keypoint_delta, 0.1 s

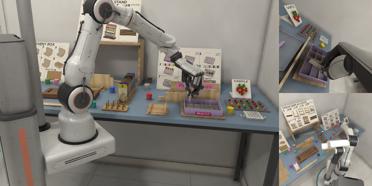R 281 435 1236, 4 100 -3, 94 -5 -33, 0, tips 21 56 176, 33 75 178, 9 75 178, -14 60 80, -31 60 72. Base. Camera 543, 0 34 94, 100 -1 0

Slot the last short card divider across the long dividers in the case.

R512513501503500502505500507t501508497i499495498m500496498r500500500l501500500 B500500500
